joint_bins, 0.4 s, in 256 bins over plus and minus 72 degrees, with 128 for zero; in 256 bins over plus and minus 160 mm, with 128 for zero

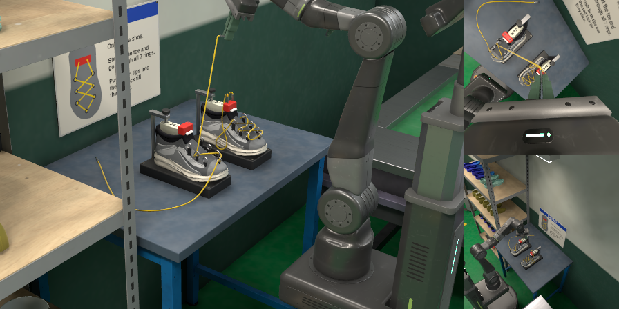R joints -3 4 60 -1 96 -52, 463 -47 371, 34 0 -94, 77 -58 28, 4. Torso joints 302. Base. Camera -530 1361 859, 51 -74 -44, -82 -58 3

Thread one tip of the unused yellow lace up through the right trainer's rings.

124 127 146 126 117 158 1 128 128 128 128
